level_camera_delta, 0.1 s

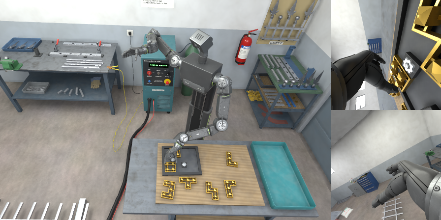R -217 775 1255, -38 24 -90, -92 -13 36, 81, tips 13 -10 103, 18 89 104, 3 90 105, -11 90 102, -24 88 86. L 88 1381 816, 3 66 -75, 100 1 5, 49, tips 13 2 105, 12 -81 105, 5 -37 62, -8 -34 54, -18 -32 50. Base. Camera 1446, 3 71 70, 100 -4 0

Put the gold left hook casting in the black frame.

R500500500500500500500 L527481489500488500499t499500500i500500500m500500500r500500501l500500500 B500500500
